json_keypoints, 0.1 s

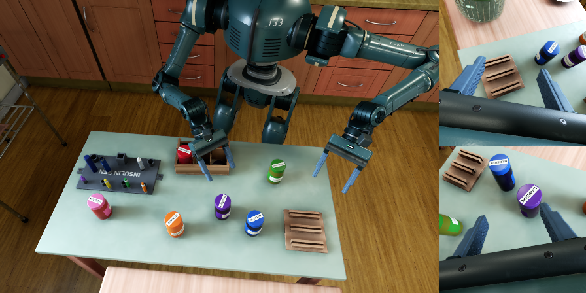R 504 58 161, 38 62 -68, 85 -53 -1, 76. L 443 366 230, 75 -14 -64, -18 -98 0, 76. Base. Camera 934 245 909, -55 -24 -80, -42 91 1
{"right": {"points": [458.4, -16.5, 243.5, 463.2, 83.5, 161.8, 544.7, 33.0, 161.0]}, "left": {"points": [352.8, 382.0, 307.5, 434.4, 318.2, 230.1, 451.7, 413.1, 230.3]}, "base": [0.0, 0.0, 0.000]}

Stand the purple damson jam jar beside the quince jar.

{"right": {"points": [488.5, 7.1, 224.0, 505.1, 106.6, 143.2, 580.9, 47.9, 143.3]}, "left": {"points": [352.7, 382.1, 307.5, 434.3, 318.1, 230.1, 451.7, 413.0, 230.2]}, "base": [-0.1, -0.2, 0.000]}
